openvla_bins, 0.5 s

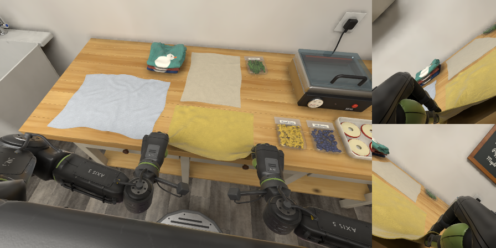R 228 94 582, 9 -1 100, 12 -99 -2, 0, tips 15 43 126, 17 52 126, 6 45 62, -10 43 56, -22 42 51. L -68 64 603, 8 0 100, -11 99 1, 0, tips 8 -45 124, 17 -52 126, 6 -46 64, -10 -43 56, -22 -42 51. Base. Head 8 56. Camera 1427, 0 -55 -83

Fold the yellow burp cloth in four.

134 93 125 98 125 130 0 128 128 128 128 128 128 128 128 128 128 128 128 128 128 128 133 89 124 99 125 130 0 128 128 128 128 128 128 128 128 128 128 128 128 128 128 128 128 128 128 128 128
